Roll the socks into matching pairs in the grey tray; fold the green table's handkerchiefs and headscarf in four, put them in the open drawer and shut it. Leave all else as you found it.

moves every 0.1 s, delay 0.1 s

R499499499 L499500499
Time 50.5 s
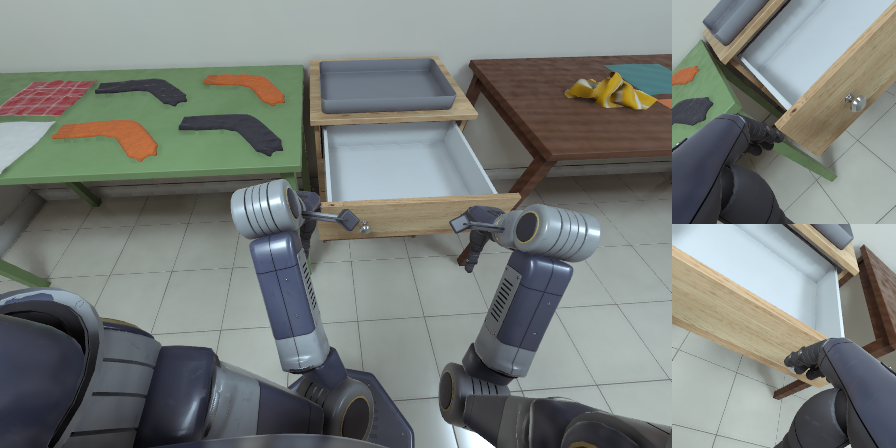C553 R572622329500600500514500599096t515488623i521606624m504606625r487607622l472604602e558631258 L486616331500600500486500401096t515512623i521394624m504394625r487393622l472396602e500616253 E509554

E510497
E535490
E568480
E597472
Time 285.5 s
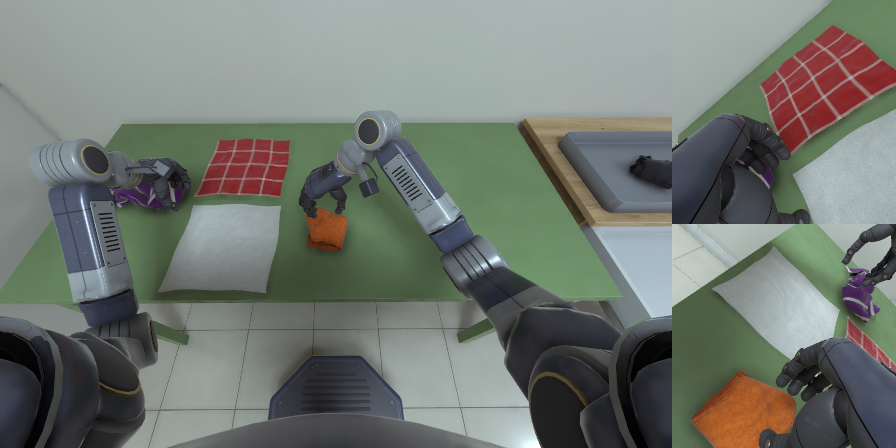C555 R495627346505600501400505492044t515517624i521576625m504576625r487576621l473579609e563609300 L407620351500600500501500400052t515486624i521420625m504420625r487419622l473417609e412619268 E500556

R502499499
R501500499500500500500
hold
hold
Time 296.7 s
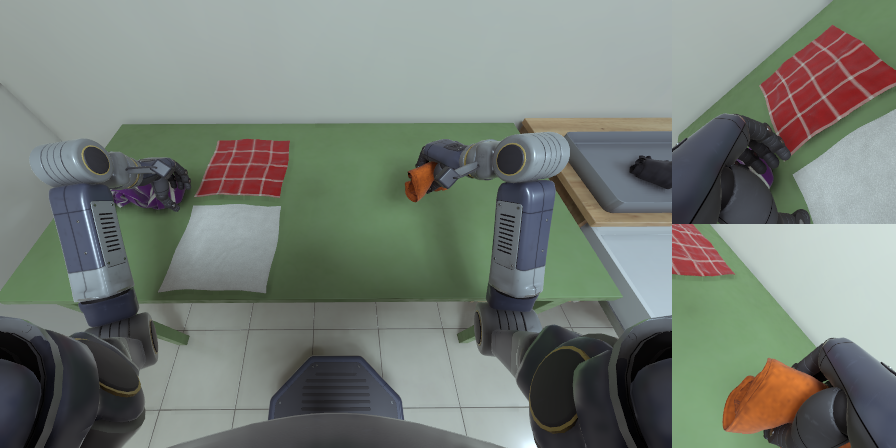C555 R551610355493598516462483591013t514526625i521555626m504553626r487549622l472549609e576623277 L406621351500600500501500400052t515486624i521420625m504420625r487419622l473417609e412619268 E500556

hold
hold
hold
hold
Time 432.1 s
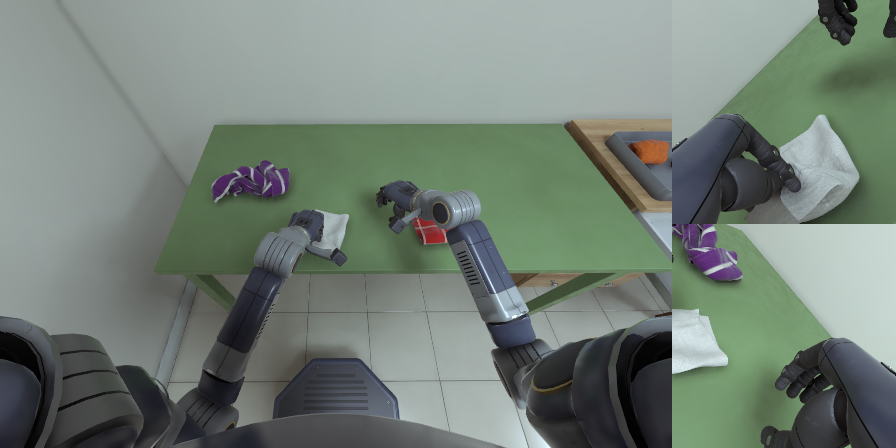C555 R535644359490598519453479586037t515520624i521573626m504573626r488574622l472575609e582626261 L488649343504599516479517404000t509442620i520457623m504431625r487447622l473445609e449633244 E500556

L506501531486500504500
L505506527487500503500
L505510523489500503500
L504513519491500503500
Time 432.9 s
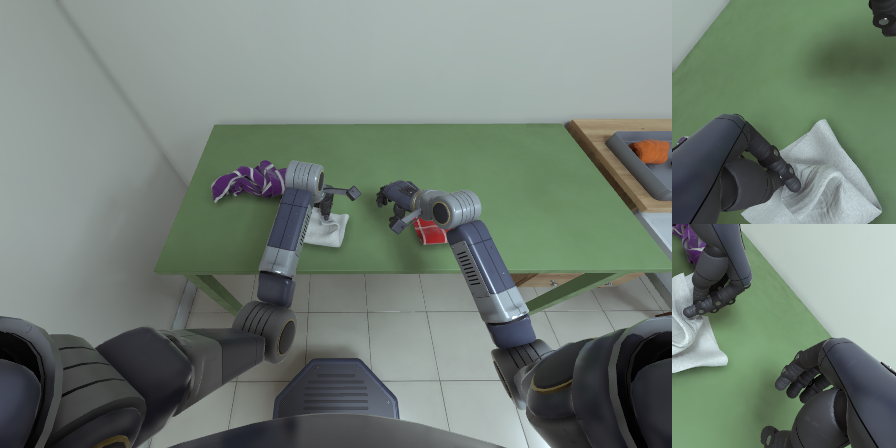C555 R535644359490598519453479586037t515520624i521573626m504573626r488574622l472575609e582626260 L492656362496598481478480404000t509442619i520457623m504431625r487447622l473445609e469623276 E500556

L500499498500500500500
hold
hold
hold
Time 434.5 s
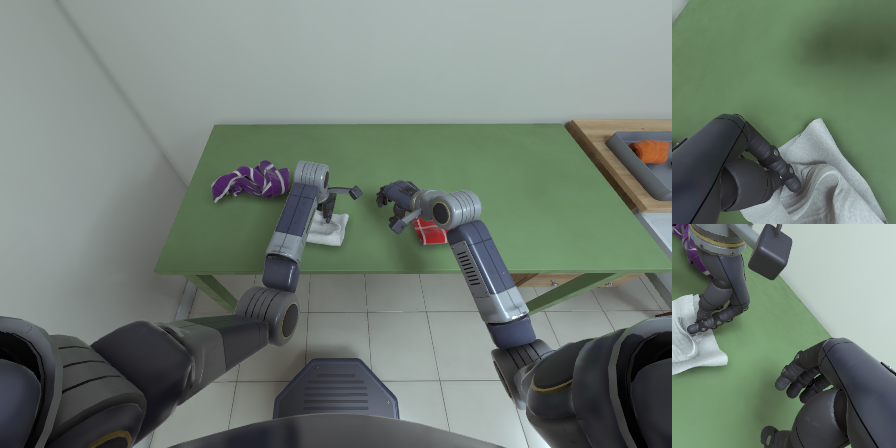C555 R535644359490598519453479586037t515520624i521573626m504573626r488574622l472575609e582626260 L493665366494596473479472406000t509442619i520457623m504431625r487447622l473445609e470620282 E500556

Lt509480489
L500499500502500499500t508493496i500502499m500506498r500496501l499495500
L500499502503500499500t506514503i501482504m500501499r500488501l499490501
L500499502503500499500t503532505i502474503m500497500r501485500l499482500
L500498503504500499500t503533505i501474503m500496500r501489499l500488500
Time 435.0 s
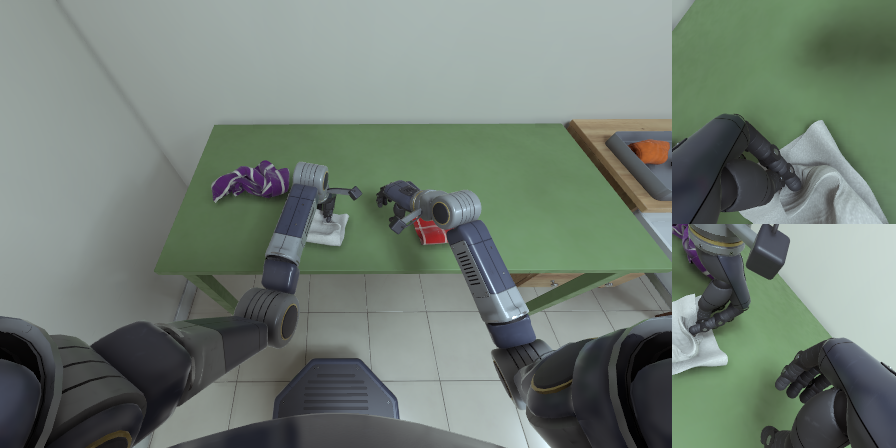C555 R535644359490598519453479586037t515520624i521573626m504573626r488574622l472575609e582626261 L493665367494597475479474406000t510443619i521456623m504431625r487442622l472441610e470620281 E500556

L500498503504500499500t507538504i499479501r500491499l501492499
L500499502504500499500t504517500i499490499r500494500l501495499
L500499502504500499500t502505500i499496500
L501499502503500499500t499497500
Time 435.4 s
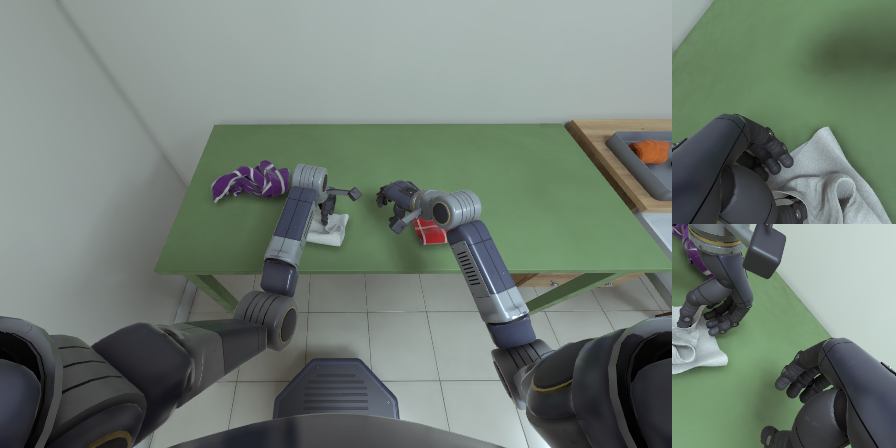C555 R535644359490598519453479586037t515520624i521573626m504573626r488574622l472575609e582626261 L493665369496598481478480404039t516482624i521428625m504428625r487429621l472427609e470621280 E500556

L501499502503500499500
L500499502504500499500i500501500
L500499503504500499500
L500499502503500499500
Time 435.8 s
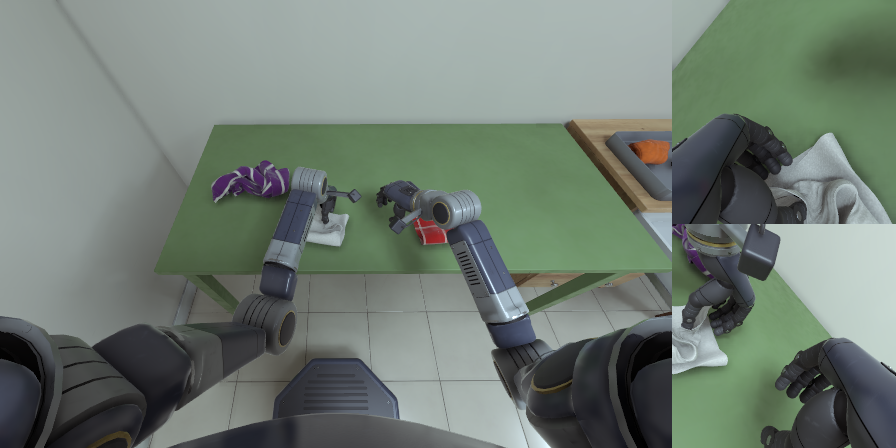C555 R535644359490598519453479586037t515520624i521573626m504573626r488574622l472575609e582626260 L493665371497599486478486403037t515479624i521427626m504428625r488427622l472425609e469622278 E500556

L500499502504500499500
L500499502504500499500
L500499502503500499500
L500499503503500500500
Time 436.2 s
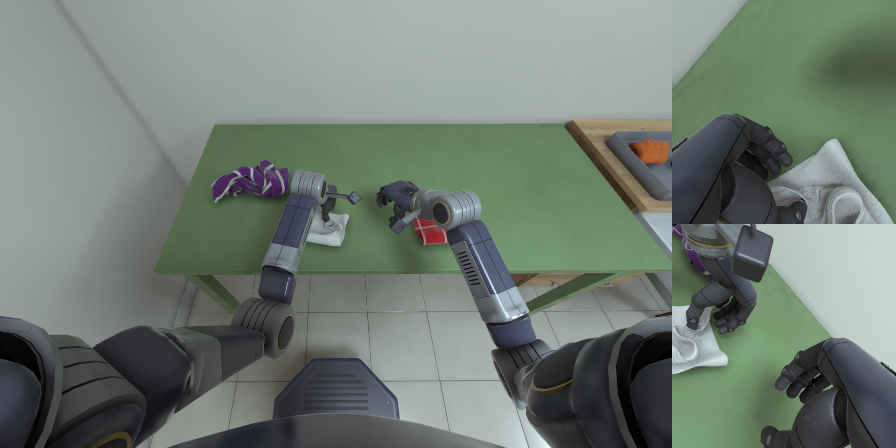C555 R535644359490598519453479586037t515520624i521573626m504573626r488574622l472575609e582626261 L494664372498600491478491403037t515479624i521427625m504428625r488427622l472425609e468623277 E500556

L500499503504500500500
L500499502504500499500
L500499502504500499500
L500499502503500499500
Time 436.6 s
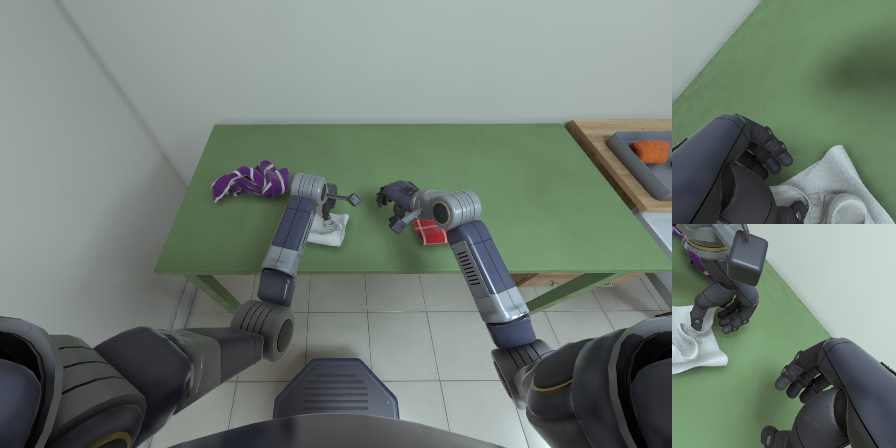C555 R535644359490598519453479586037t515520624i521573626m504573626r488574622l472575609e582626261 L494664374499600497478496403037t515479624i521427625m504428625r488427622l472425609e468624276 E500556

L500499501502500499500
hold
hold
hold
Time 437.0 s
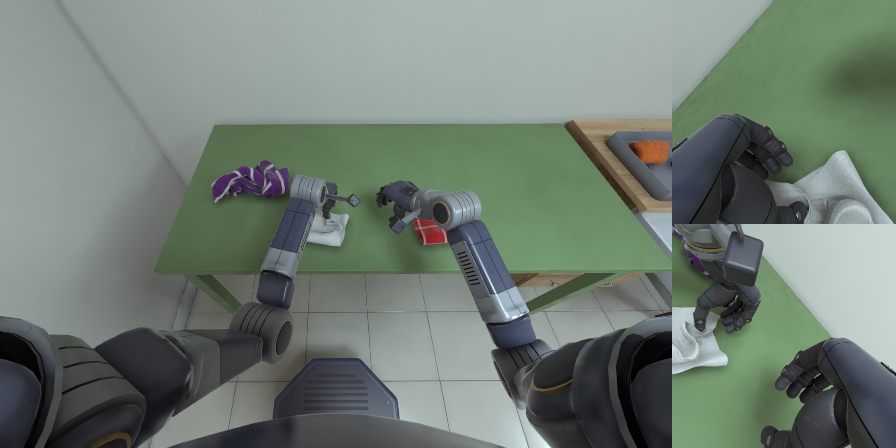C555 R535644359490598519453479586037t515520624i521573626m504573626r488574622l472575609e582626261 L494664375500600500478500402037t515479624i521427625m504428625r488427622l472425609e468624275 E500556

hold
hold
R503499497 L499498498503501499500
R506499496 L497496497507502498500
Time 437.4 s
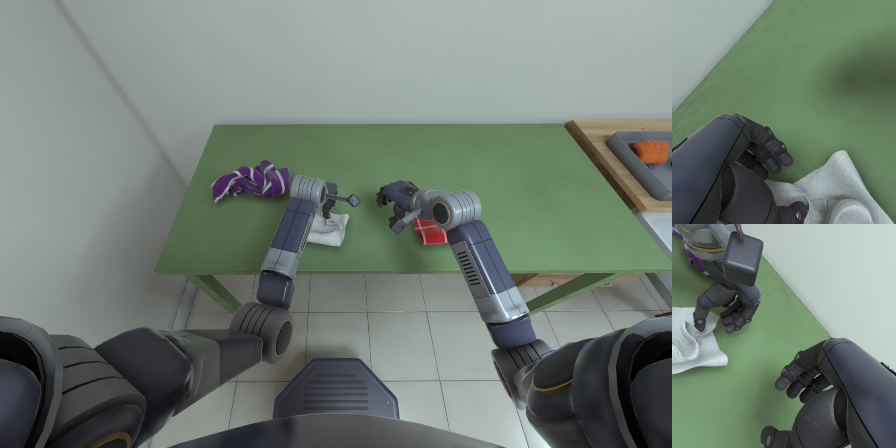C555 R535644359490598519453479586037t515520624i521573626m504573626r488574622l472575609e582626261 L494664375500600500478500402037t515479624i521427625m504428625r488427622l472425609e468624275 E500556

R508498494501501501500 L497494496509503498500
R510498494 L497494495509503497500
R511498494501501500500 L497495494510503497500
R511498494501501500500 L496496494511504497500
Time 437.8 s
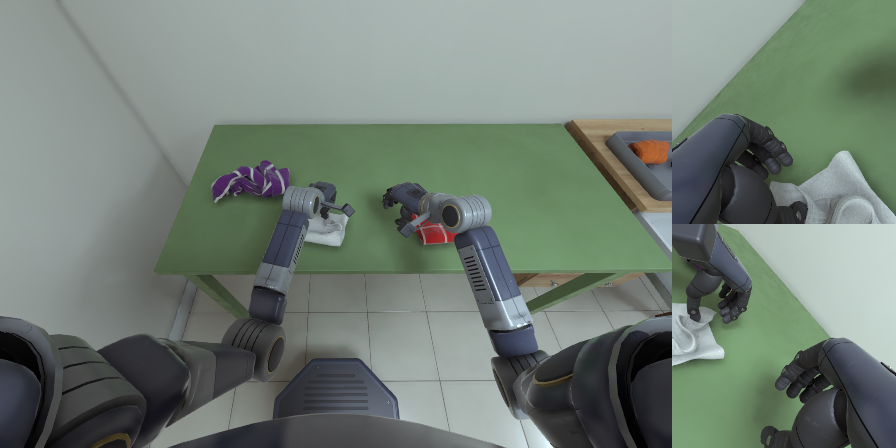C555 R540643357489597520455478586037t515520624i521573626m504573626r488574622l472575609e581627257 L493662374504599514474514405037t515479624i521427625m504428625r488427622l472425609e464627269 E500556

R511498494501501500500 L497496492510505497500
R511498494501501500500 L496497489510507496500
R509498494 L496497485510509496500
R507499495500501501500e501500495 L496497482509509496500
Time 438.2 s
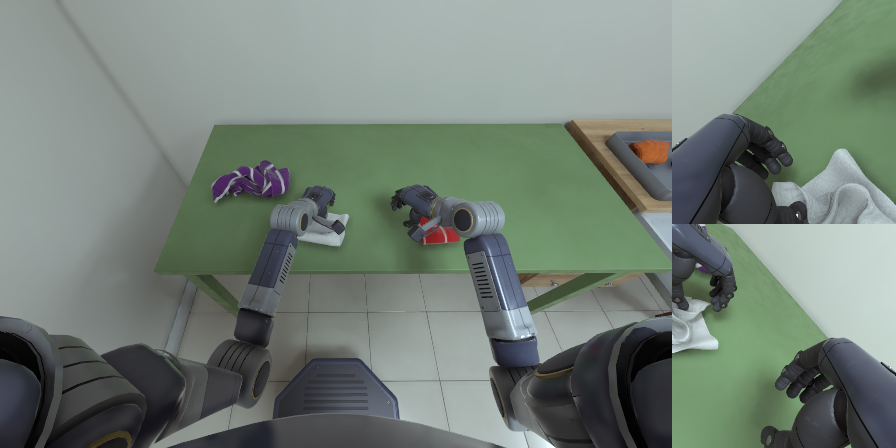C555 R545643355490597521456476587037t515520624i521573626m504573626r488574622l472575609e579628253 L492660371511595529466531411037t515479624i521427625m504428625r488427622l472425609e459631260 E500556

R504499497 L498498485508509496500
L501499491506508497500
L508501500503507498500
L515502506501506499500
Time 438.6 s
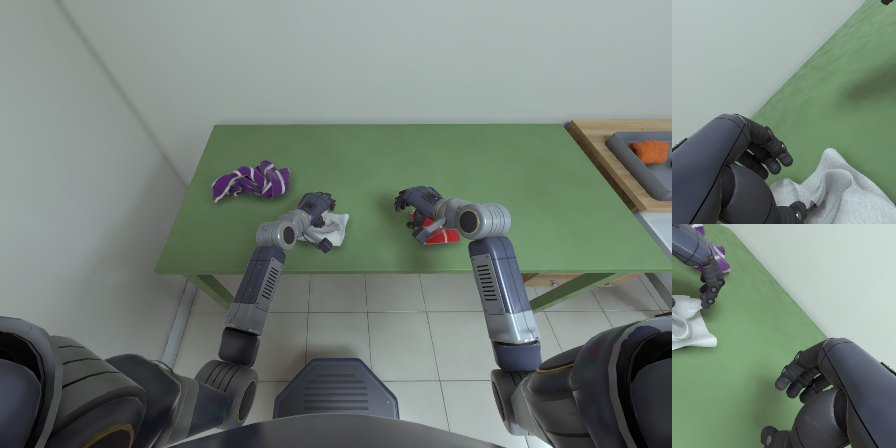C555 R546642354489597521457476587037t515520624i521573626m504573626r488574622l472575609e579628251 L493660366520591537457542420037t515479624i521427625m504428625r488427622l472425609e453633252 E500556

R500500499 L517501508500504500500
L517501508499503501500
L516501509498503501500
L515501510498503501500
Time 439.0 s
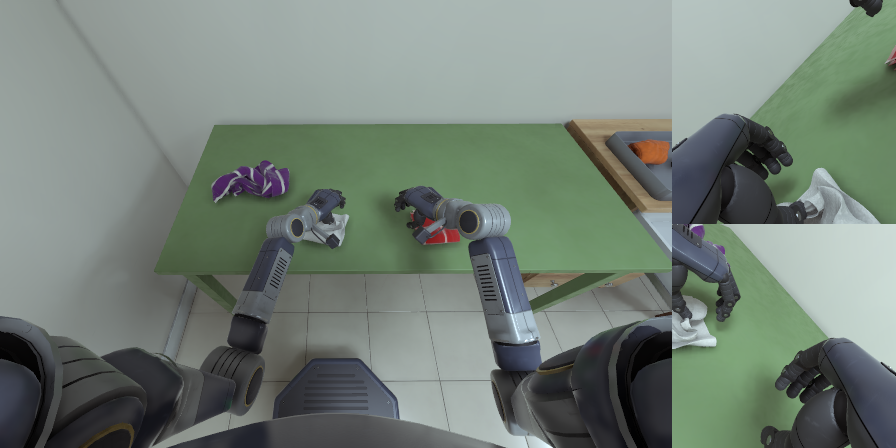C555 R546643354489597521457476587037t515520624i521573626m504573626r488574622l472575609e579629251 L501661370521591535452541423037t515479624i521427625m504428625r488427622l472425609e456632258 E500556

L514502510498503501500
L513502510498503501500
L513501511498502501500
L513501511499500501500
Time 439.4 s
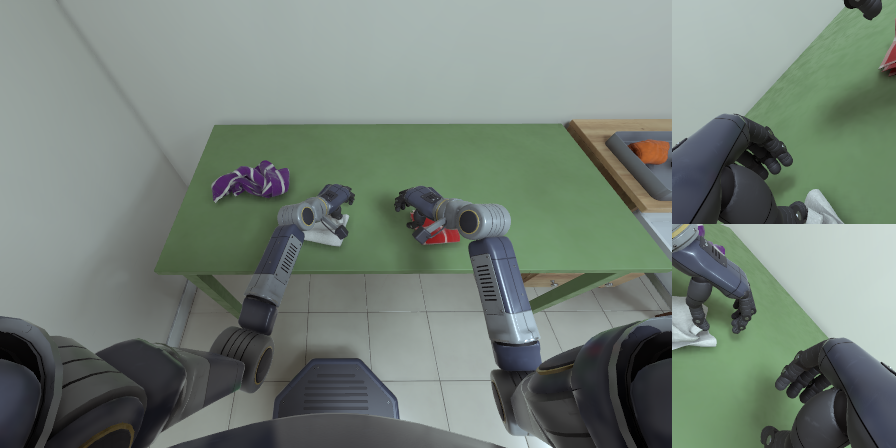C555 R546643354489597521457476587037t515520624i521573626m504573626r488574622l472575609e579629251 L507662375521593530447537424037t515479624i521427625m504428625r488427622l472425609e459630265 E500556

L513502510499500501500
L512501509498500501500
L509499508498499502500e512492512
L506497507498499502500
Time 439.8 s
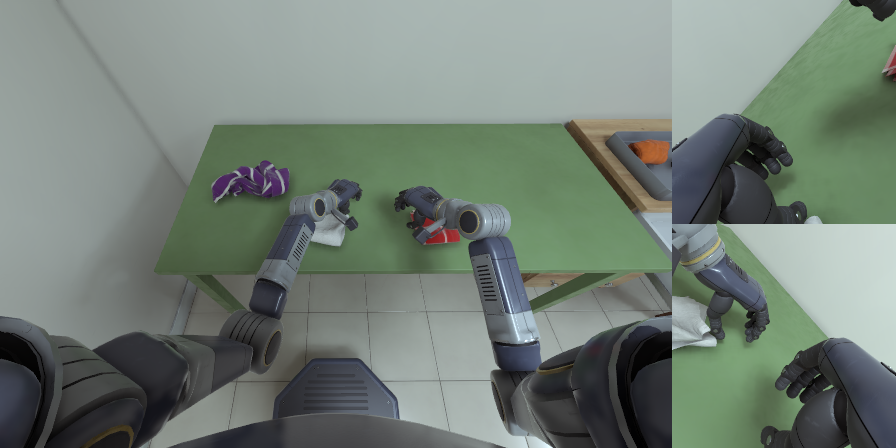C555 R546643354489597521457476587037t515520624i521573626m504573626r488574622l472575609e579629251 L512663380520594528447534422037t515479624i521427625m504428625r488427622l472425609e463627272 E500556

L505493506498498502500
L504490505498498502500
L503487504497498501500
L501486504497498501500
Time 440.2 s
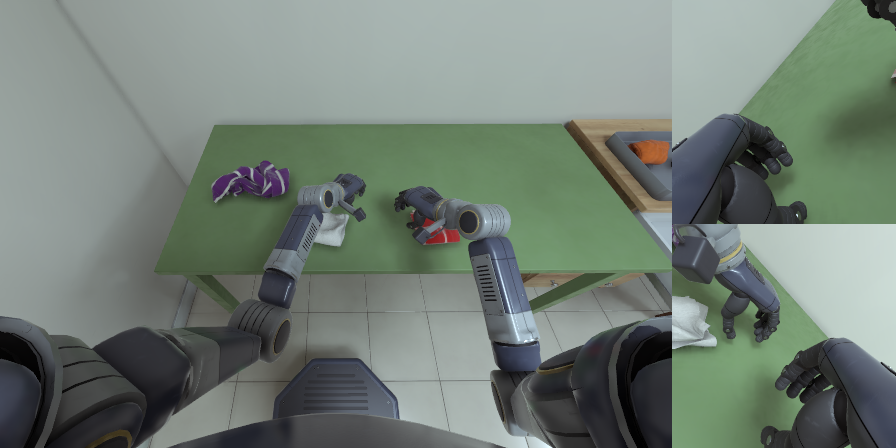C555 R546643354489597521457476587037t515520624i521573626m504573626r488574622l472575609e579629251 L515660383516596525448529420037t515479624i521427625m504428625r488427622l472425609e467624276 E500556

L501486503498498502500
L500487502
L500491501499499501500
hold
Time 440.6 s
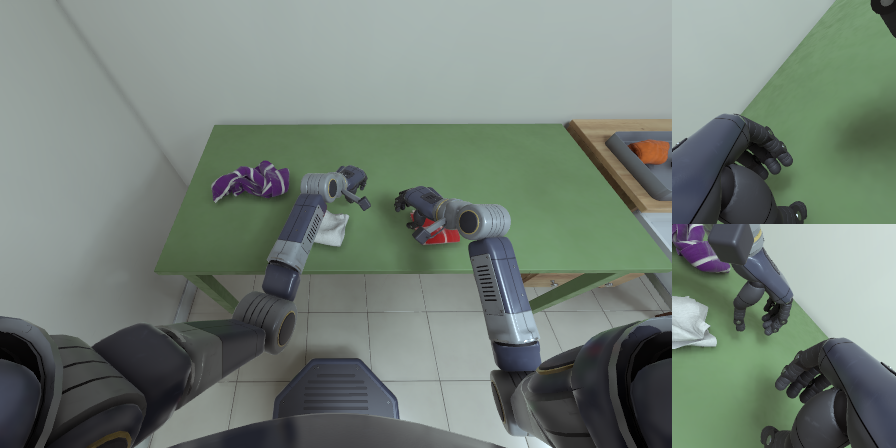C555 R546643354489597521457476587037t515520624i521573626m504573626r488574622l472575609e579629251 L515654384514597522449526418037t515479624i521427625m504428625r488427622l472425609e469622279 E500556

L499500499500500500500
hold
R498499499 L498498497
R495498498 L492490491501498499500
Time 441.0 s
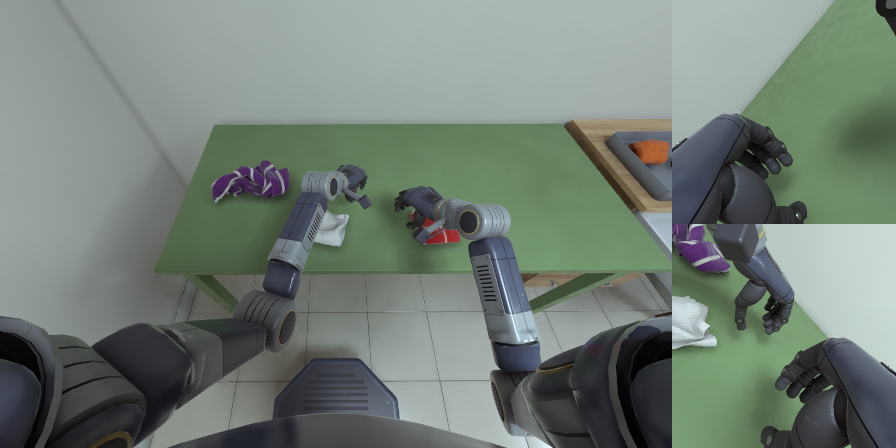C555 R546643354489597521457476587037t515520624i521573626m504573626r488574622l472575609e579629251 L515654384513597522450525417037t515479624i521427625m504428625r488427622l472425609e469621280 E500556

R491497497500501499500 L484482484502495499500
R488497496500502499500 L477477479502493499500
R485496495501502500500 L473477476502491499500
R484496495501502500500 L469480474502490499500
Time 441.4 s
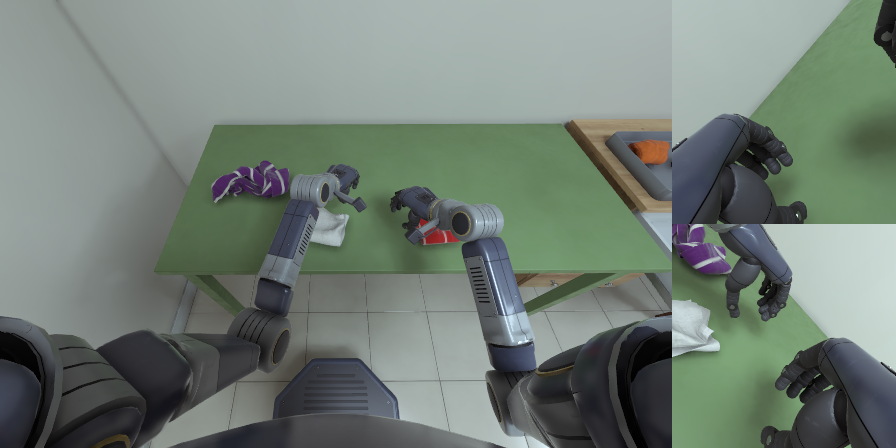C555 R542642353490597522458476588037t515520624i521573626m504573626r488574622l472575609e577629251 L508646377513596526457529414037t515479624i521427625m504428625r488427622l472425609e467625273 E500556

R484496495500502500500 L466485471501490499500
R483496495500502500500 L464489470500490500500
R483496496500502500500 L463492469499490500500
R483495495500502500500 L462494469499490500500
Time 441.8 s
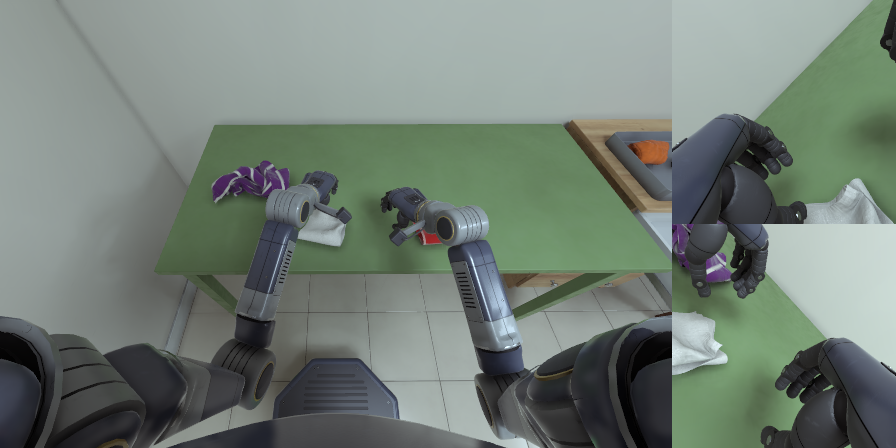C555 R535640351490597522461476589037t515520624i521573626m504573626r488574622l472575609e573630251 L493640365509595529471530409037t515479624i521427625m504428625r488427622l472425609e460631260 E500556

R484496495500503500500 L462495469498490501500
R485496496 L464496470498490501500
R486496496500502500500 L465498472499491500500
R488497496 L469499476499492500500
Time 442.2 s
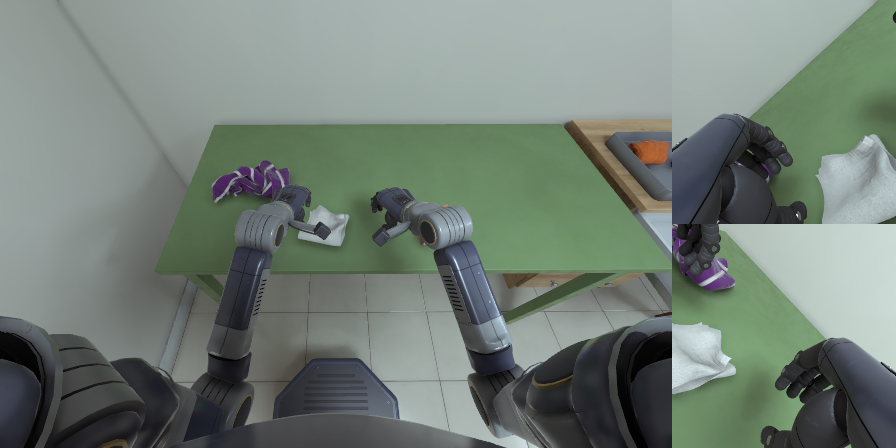C555 R529639350491597522464476590037t515520624i521573626m504573626r488574622l472575609e572631252 L477638351505596528485529405037t515479624i521427625m504428625r488427622l472425609e452633248 E500556

R490497497500501500500 L475499480499494501500
R494498498 L485499488499497501500
L495500496499499500500
L500500499
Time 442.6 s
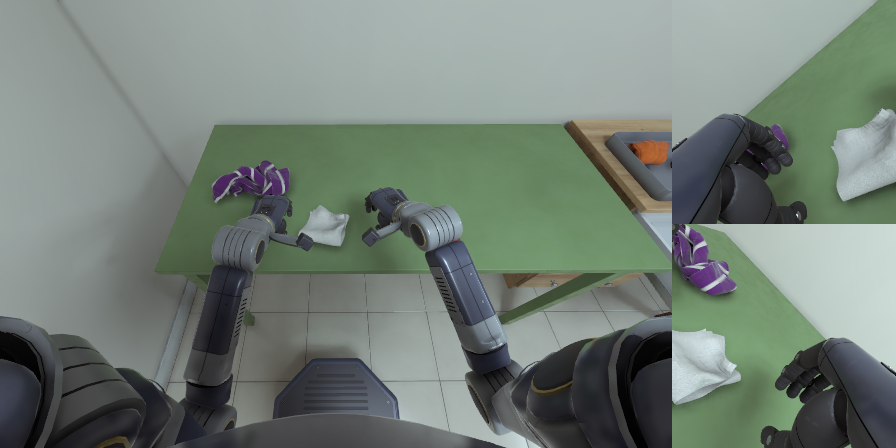C555 R525638349492597522466476591037t515520624i521573626m504573626r488574622l472575609e571631253 L468638344502596528492528404037t515479624i521427625m504428625r488427622l472425609e447633239 E500556

hold
hold
hold
B501503500
B504511500
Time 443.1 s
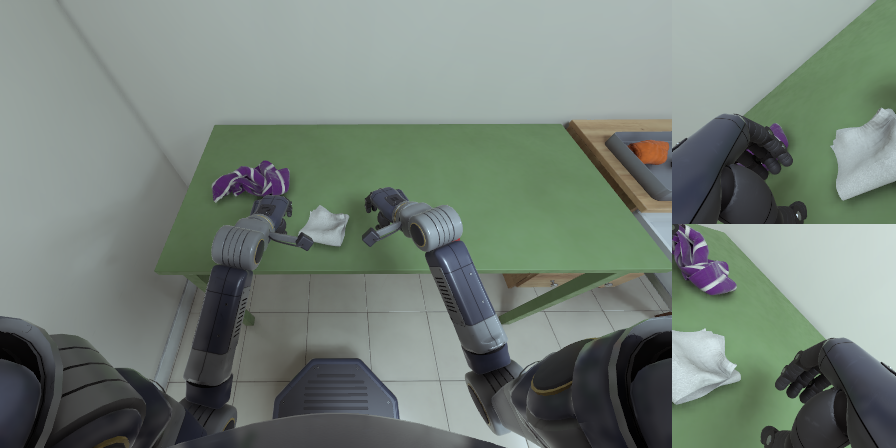C555 R525638349492597522466476591037t515520624i521573626m504573626r488574622l472575609e571631253 L468638344502596527492527404037t515479624i521427625m504428625r488427622l472425609e447633239 E500556

B508523500
B511534499
B514544499
B517552499
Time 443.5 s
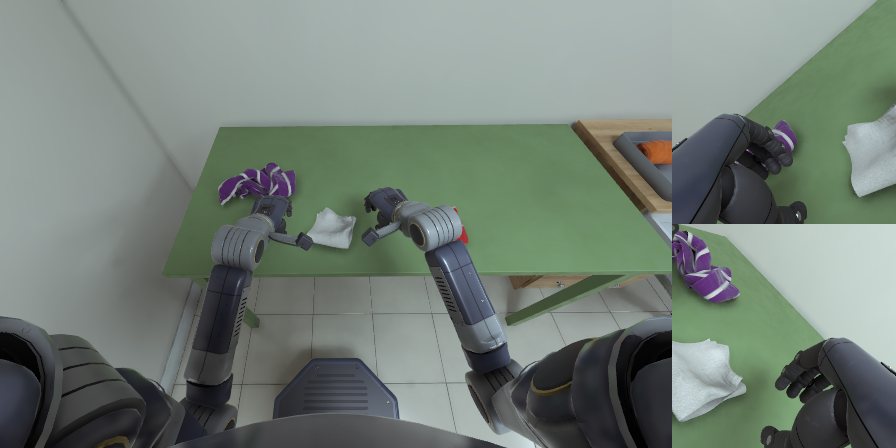C555 R524638349491597522466476591037t515520624i521573626m504573626r488574622l472575609e569631254 L467638345502596527492527404037t515479624i521427625m504428625r488427622l472425609e445633239 E500556

B519556499
B520558499
B520558500
B519556500
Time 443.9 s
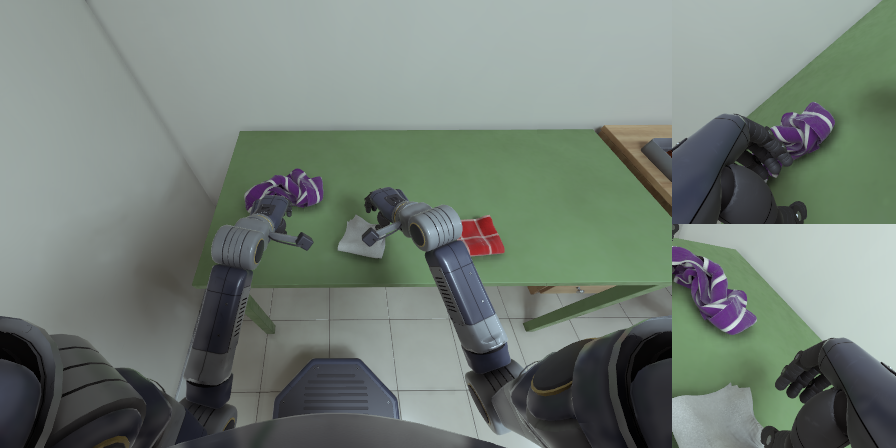C555 R525638349492597522466476591037t515520624i521573626m504573626r488574622l472575609e571631253 L468638344502596527492527404037t515479624i521427625m504428625r488427622l472425609e447633239 E500556

B517550499
B514543499
B511534500
B508523500
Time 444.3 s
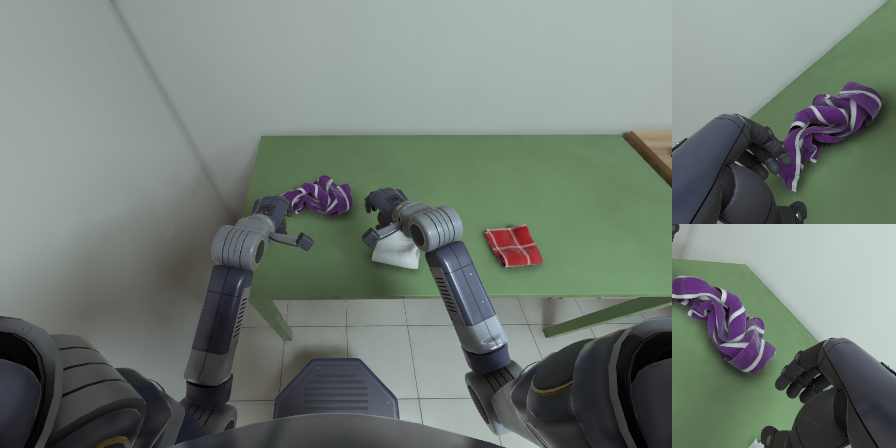C555 R526638349492597522466476591037t515520624i521573626m504573626r488574622l472575609e572631253 L468638344503596527492527404037t515479624i521427625m504428625r488427622l472425609e448633238 E500556

B504511500
hold
hold
hold
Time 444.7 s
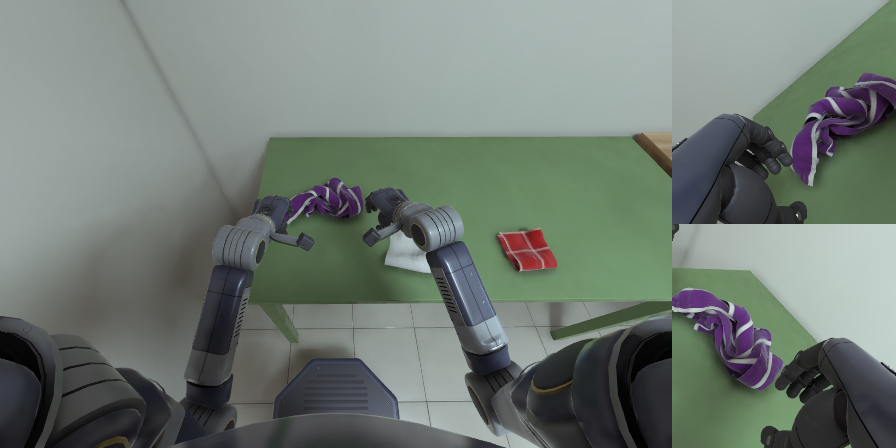C555 R526638349492597522466476591037t515520624i521573626m504573626r488574622l472575609e572631252 L468638344503596527492527404037t515479624i521427625m504428625r488427622l472425609e448633238 E500556

hold
hold
hold
hold
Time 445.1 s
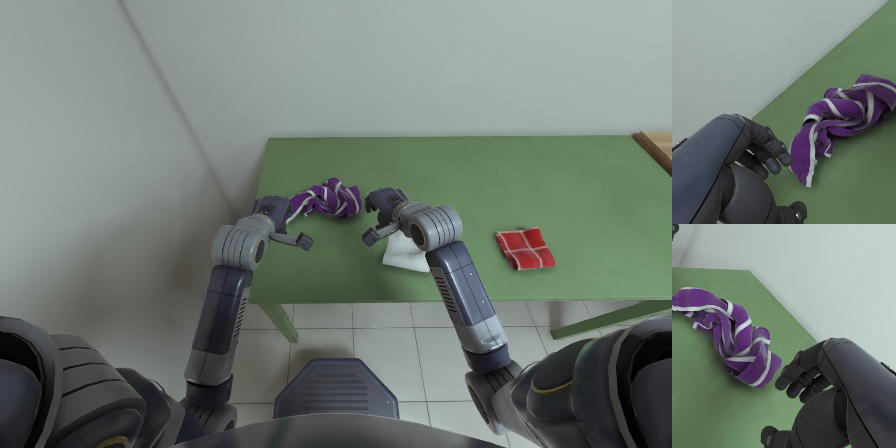C555 R525638349491597522466476591037t515520624i521573626m504573626r488574622l472575609e571631253 L468638344502596527492527404037t515479624i521427625m504428625r488427622l472425609e447633239 E500556

hold
R510497496500498500500 L502503500502496500500t500495500i500505500m500504500r500505500l500506500
R520495494500496500500 L504507503505492501500
R527493492500495500500 L505509504506490501500t500495500i500505500m500504500r500505500l500506500
